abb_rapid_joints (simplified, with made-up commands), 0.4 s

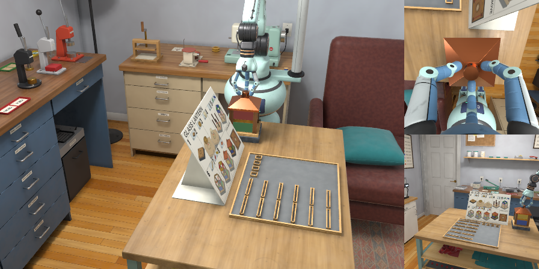R joints -1 4 123 2 36 117, 418 14 1068, 21 3 -98, -45 -88 -12, 42, tips 0 -29 147, 25 14 146, -25 15 147. Torso joints 306. Base. Camera 2115 244 1780, -85 -21 -48, -24 97 0
MoveAbsJ [-1.0,3.7,122.6,2.4,36.1,117.1], v10, fine, tool0;
g_MoveTo 42.0;
Set_thumb [0.0,-29.4,146.6];
Set_index [25.1,13.9,146.3];
Set_middle [-24.9,14.6,146.9];
Set_torso [305.6];
Set_base [0.0,0.0,0.0];

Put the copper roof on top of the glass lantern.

MoveAbsJ [-1.1,-2.6,120.2,2.0,44.8,117.7], v150, fine, tool0;
g_MoveTo 80.6;
Set_thumb [0.0,-48.5,146.5];
Set_index [41.7,24.0,147.1];
Set_middle [-42.6,24.8,146.8];
